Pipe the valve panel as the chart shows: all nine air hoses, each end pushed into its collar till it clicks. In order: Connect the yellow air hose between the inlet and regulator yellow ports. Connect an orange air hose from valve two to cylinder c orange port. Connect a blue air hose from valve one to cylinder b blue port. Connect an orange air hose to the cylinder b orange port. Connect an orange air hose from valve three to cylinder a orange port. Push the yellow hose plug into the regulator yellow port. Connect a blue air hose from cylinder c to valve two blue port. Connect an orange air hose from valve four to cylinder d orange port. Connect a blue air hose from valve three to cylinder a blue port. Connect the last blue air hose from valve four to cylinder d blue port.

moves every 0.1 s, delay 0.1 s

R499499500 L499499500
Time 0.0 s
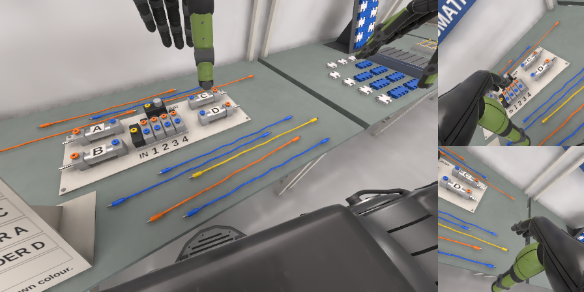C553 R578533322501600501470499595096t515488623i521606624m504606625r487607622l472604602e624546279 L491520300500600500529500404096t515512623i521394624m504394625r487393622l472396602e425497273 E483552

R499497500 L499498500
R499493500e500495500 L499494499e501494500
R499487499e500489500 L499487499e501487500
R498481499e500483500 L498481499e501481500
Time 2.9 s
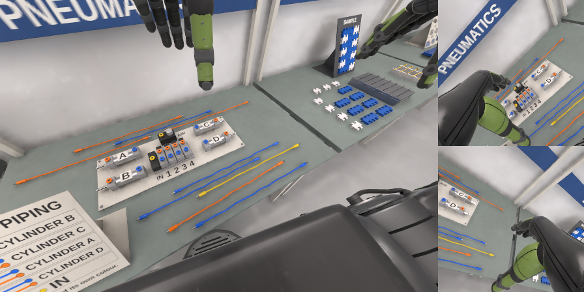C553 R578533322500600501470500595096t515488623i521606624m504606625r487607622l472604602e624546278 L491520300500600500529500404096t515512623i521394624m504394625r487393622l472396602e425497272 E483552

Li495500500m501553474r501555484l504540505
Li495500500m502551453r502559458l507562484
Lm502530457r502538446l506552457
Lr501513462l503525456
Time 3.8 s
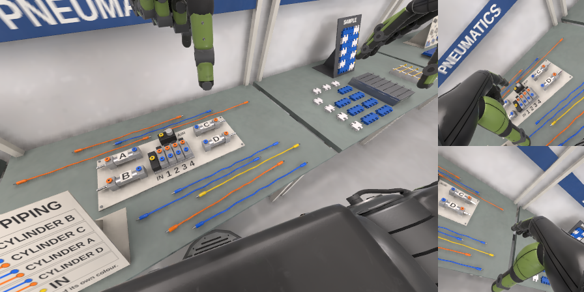C553 R578533322501600501470500595096t515488623i521606624m504606625r487607622l472604602e624546278 L491520300500600500529500404072t515512623i515395624m506457575r490460567l479462562e425497272 E483552

Ri498500500m500487500r500495501
Ri496500500m500461491r500472499l501485506 Ll500500498
Ri495500500m501444468r501440477l505454502
Rm502454454r502441452l507437478
Ri498500500m502477460r505466447l506453454 Ll500499500
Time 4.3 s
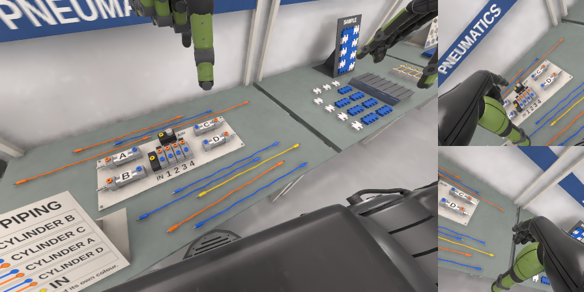C553 R578533322501600501470500595078t515488623i517605624m505556606r485559611l473572609e624546278 L491520300500600500529500404072t515512623i515395624m506457575r490460566l479462560e425497272 E483552

Rm501494479r503492468l504481457
Rr500500492l500499478
Rr500500498l501500496
Rm500500499r499500498l501500498
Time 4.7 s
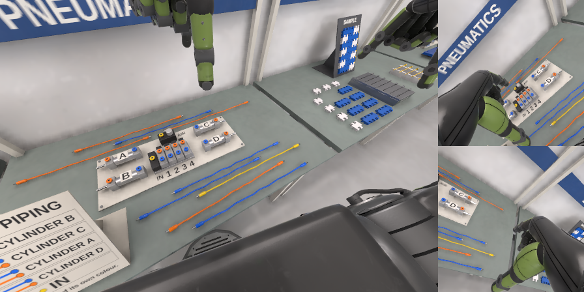C553 R578533322501600501470500595072t515488623i516605624m506544575r490540569l478538562e624546278 L491520300500600500529500404072t515512623i515395624m506457575r490460566l479461560e425497272 E483552

hold
hold
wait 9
E502500
E517501
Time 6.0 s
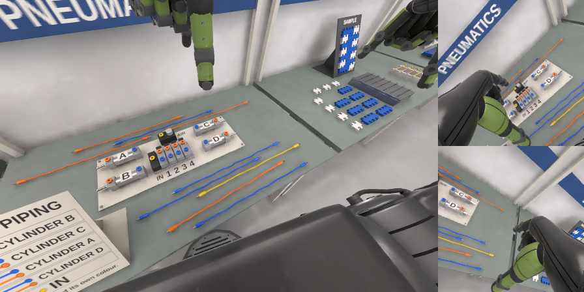C553 R578533321501600501470500596072t515488623i516605624m506544574r490540567l479539560e624546278 L491520300500600500529500404072t515512623i515395624m506457575r490460566l479461560e425497272 E483552

E545502
E580504
E610505
E629506
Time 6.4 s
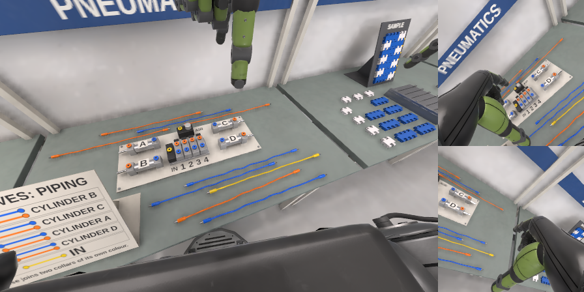C554 R599533297501600500497500600072t515488623i516605624m506544574r490540567l479539560e632546243 L510520300500600500502500400072t515512623i515395624m506457575r490460566l479461560e439496291 E499553

E633506
E622506
E597505
E561503
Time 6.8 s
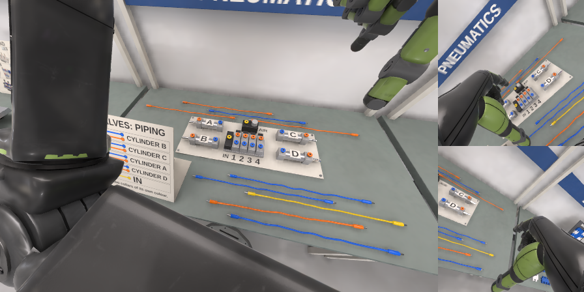C555 R618532237501600500548500588072t515488623i516605624m506544574r490540567l479539560e619546174 L542520286500600500451500413072t515512623i515395624m506457575r490460566l479461560e477496313 E529555

hold
hold
hold
hold
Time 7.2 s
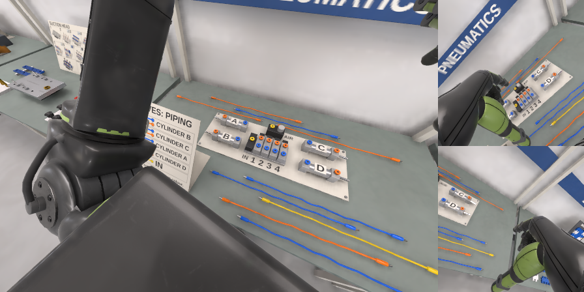C555 R618532225501600500557500582072t515488623i516605624m506544574r490540567l479539560e612546162 L548520281500600500442500418072t515512623i515395624m506457575r490460566l479461560e485496315 E535555

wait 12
R499499500
R500500501
R501502502501501501500
R502502503501502501500
R503503503501502501500
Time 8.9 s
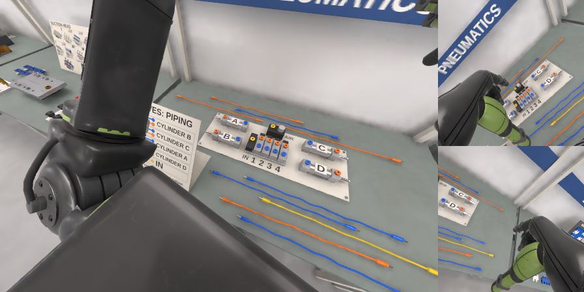C555 R619533225500600501558499582072t515488623i516605624m506544574r490540567l479539560e612546162 L548520281500600500442500418072t515512623i515395624m506457575r490460566l479461560e485496315 E535555

R504504504501502501500
R504505505501502501500
R505505506502502501500
R506506507502502501500
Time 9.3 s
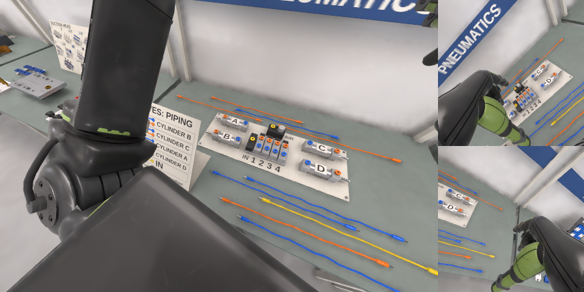C555 R621535227498600502560499580072t515488623i516605624m506544574r490540567l479539560e612548162 L548520281500600500442500418072t515512623i515395624m506457575r490460566l479461560e485496315 E535555

R506508508502502501500
R506509509502502502500
R507509511502502502500e502507501
R507509512502502502500e504509506
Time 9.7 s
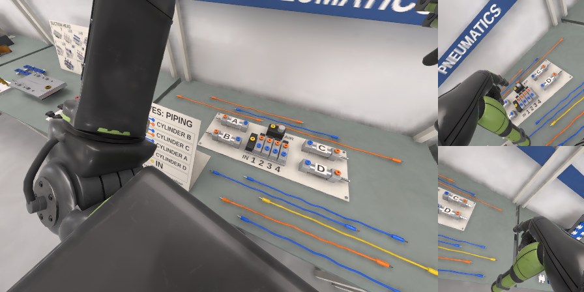C555 R625539231495600505563499578072t515488623i516605624m506544574r490540567l479539560e612551162 L548520281500600500442500418072t515512623i515395624m506457575r490460566l479461560e485496315 E535555

R507509514502501501500e506511506
R507512517502501501500e506511507
R506512518502501501500e506509508
R505512518e506509508
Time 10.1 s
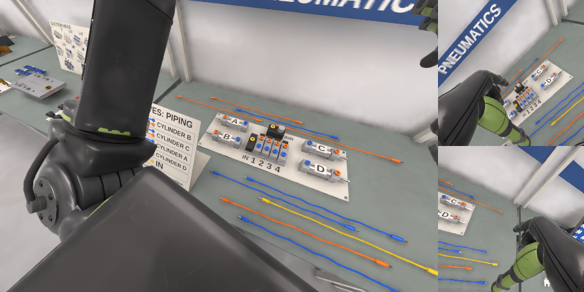C555 R628544237493599508565498576072t515488623i516605624m506544574r490540567l479539560e614554165 L548520281500600500443500418072t515512623i515395624m506457575r490460566l479461560e485496315 E535555

R504511520502500500500e506508510
R503510522e507507512
R502510523
R501510524501499499500e506503511
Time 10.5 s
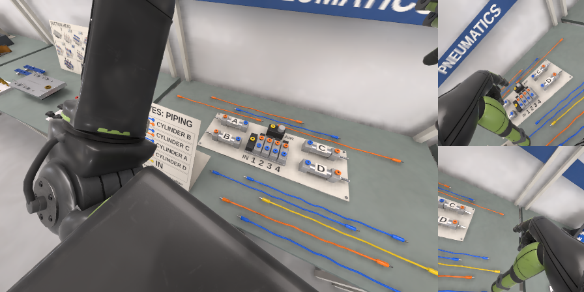C555 R631550246493599510565497576072t515488623i516605624m506544574r490540567l479539560e616556170 L548520281500600500442500418072t515512623i515395624m506457575r490460566l479461560e485496315 E535555

R500510525501498499500e506504511
R500509524501498498500e505500510
R499508524500498497500e505497510
R498507523500498497500e505495511
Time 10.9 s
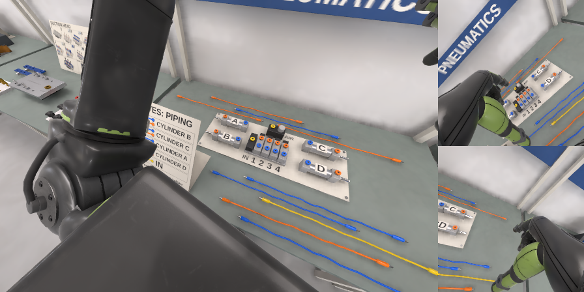C555 R632555256494599510563496578072t515488623i516605624m506544574r490540567l479539560e619557175 L548520281500600500442500418072t515512623i515395624m506457575r490460566l479461560e485496315 E535555

R497506523500498497500e505495510
R497506522500498496500e504494508
R496506521500498495500e504493508
R496505519499498495500e504493508
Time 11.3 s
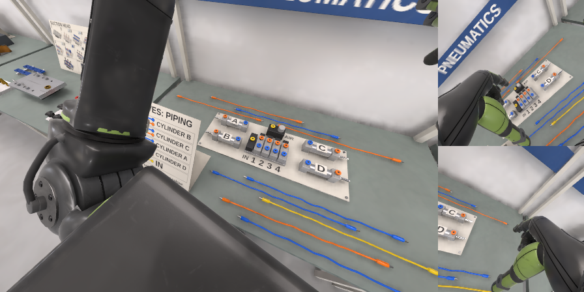C555 R632558266499600510560493580072t515488623i516605624m506544574r490540567l479539560e621554180 L548520281500600500442500418072t515512623i515395624m506457575r490460566l479461560e485496315 E535555

R496505517499498495500e502492508
R496504516499498495500e501490507
R497503515499498495500e502492507
R498502513499498495500e502492507
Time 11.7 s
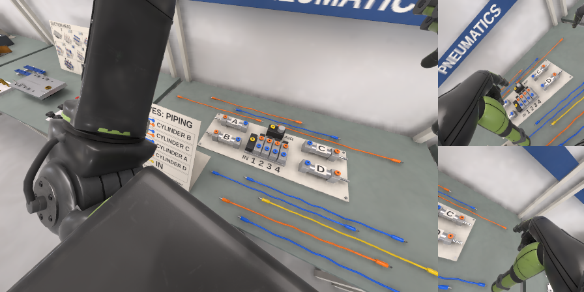C555 R631561273505600508557491581072t515488623i516605624m506544574r490540567l479539560e622550184 L548520281500600500443500418072t515512623i515395624m506457575r490460566l479461560e485496315 E535555

R498502511499499495500e501491505
R498503510499499495500e500489503
R498502508499499496500e500491504
R499500507499499496500e500492503
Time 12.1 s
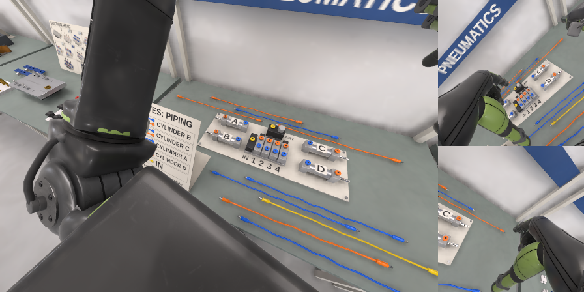C555 R632562278512599506555488583072t515488623i516605624m506544574r490540567l479539560e622546186 L548520281500600500442500418072t515512623i515395624m506457575r490460566l479461560e485496315 E535555

R499501505499499496500e500494503
R499500504499499496500e500494503
R499500504e500495501
R499500503500500498500e500497501
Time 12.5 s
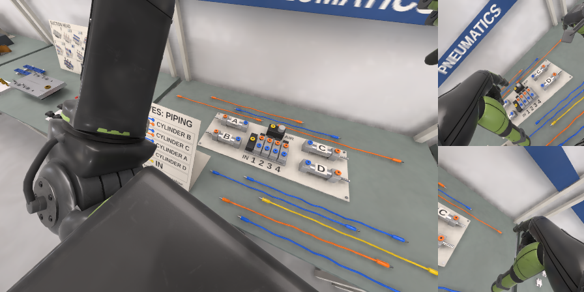C555 R632563280517598504553487584072t515488623i516605624m506544574r490540567l479539560e622544187 L548520280500600500442500418072t515512623i515395624m506457575r490460566l479461560e485496315 E535555

R499500501500500498500e500499500
R499499500e499497500
Re499498500
R498498500
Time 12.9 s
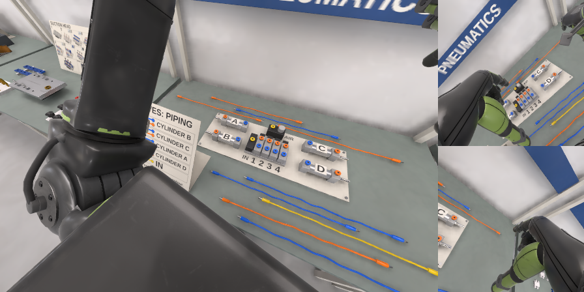C555 R632563281519598504553486584072t515488623i516605624m506544574r490540567l479539560e622542187 L548520280500600500443500418072t515512623i515395624m506457575r490460566l479461560e485496315 E535555

hold
hold
hold
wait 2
R497497499
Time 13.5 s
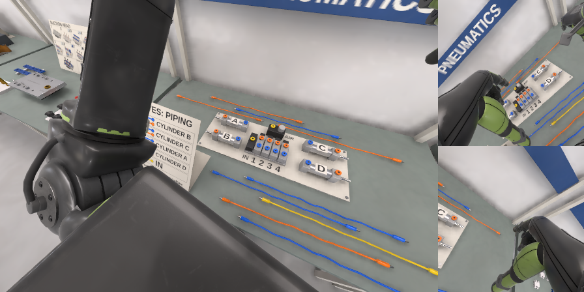C555 R632563281519598505553486584072t515488623i516605624m506544574r490540567l479539560e622542187 L548519280500600500442500418072t515512623i515395624m506457575r490460566l479461560e485496315 E535555

hold
hold
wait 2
R498500500t500501500i500499500 L498501500t500499501i500502501
R500505500499500499500t500512501i500489501 L498509502t500488501i500517499e497498502
